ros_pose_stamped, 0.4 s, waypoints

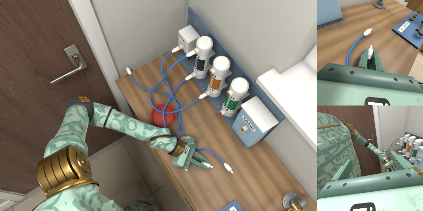R 309 -88 366, -21 98 -7, 98 21 3, 110. L 442 171 15, 56 -62 -55, -75 -67 0, 14. Base. Camera 248 21 1103, 12 37 -92, 90 -43 -6
right_pose: {position: {x: 0.3095, y: -0.0883, z: 0.3663}, orientation: {x: -0.453, y: -0.574, z: -0.437, w: 0.524}}
right_gripper: {position: 0.1100}
left_pose: {position: {x: 0.4423, y: 0.1710, z: 0.0150}, orientation: {x: 0.804, y: -0.360, z: 0.433, w: 0.194}}
left_gripper: {position: 0.0142}
base: {forward: 0.0000, left: 0.0000, turn_left: 0.000}

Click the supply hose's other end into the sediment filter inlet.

right_pose: {position: {x: 0.3099, y: -0.0883, z: 0.3663}, orientation: {x: -0.453, y: -0.574, z: -0.437, w: 0.524}}
left_pose: {position: {x: 0.4421, y: 0.1741, z: 0.0351}, orientation: {x: 0.805, y: -0.360, z: 0.431, w: 0.193}}
left_gripper: {position: 0.0000}
base: {forward: -0.0001, left: 0.0000, turn_left: 0.000}
